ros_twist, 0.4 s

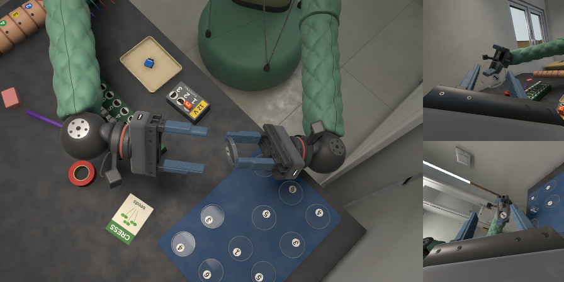R 896 -7 244, -11 99 -1, 60 6 -80, 72. L 868 59 214, 30 -87 39, -78 -46 -42, 58. Camera 1072 61 881, -30 -7 -95, -24 97 0

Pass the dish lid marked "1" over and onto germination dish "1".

right_twist: {linear: {x: 0.008, y: 0.008, z: 0.000}, angular: {x: 0.04, y: 0.15, z: -0.15}}
right_gripper: {position: 0.072}
left_twist: {linear: {x: -0.006, y: 0.003, z: 0.022}, angular: {x: -0.24, y: -0.13, z: 0.00}}
left_gripper: {position: 0.055}
